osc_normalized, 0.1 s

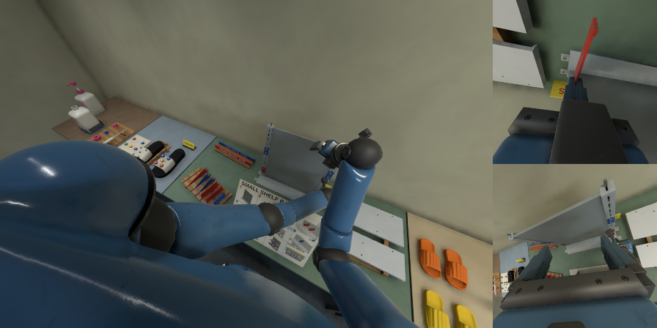R 596 -28 460, 60 24 -76, -5 -94 -33, 94. L 630 -106 101, 43 0 -90, 0 100 0, 2. Base. Camera 95 36 926, 55 29 -78, 48 -88 0

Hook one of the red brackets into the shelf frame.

[0.000, 0.000, 0.000, 0.000, 0.000, 0.000, -1.00, 0.000, 0.000, 0.000, 0.000, 0.000, 0.000, 0.99, 0.000, 0.000, 0.000]
